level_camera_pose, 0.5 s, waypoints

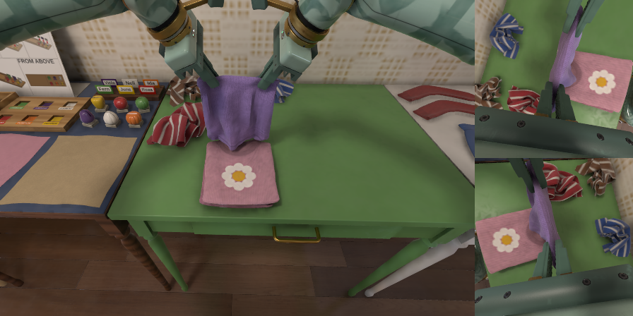R 57 223 446, -39 86 34, 7 -34 94, 8. L -53 221 448, 41 85 33, 6 34 -94, 8. Base. Head 0 46. Camera 1254, 0 72 69, 100 0 0
R514556361461586534507466594008 L487555362541585533506534406008 B500500500 E500500

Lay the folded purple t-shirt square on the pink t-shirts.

R514588328462578550511450586008 L486588329539577550510550414008
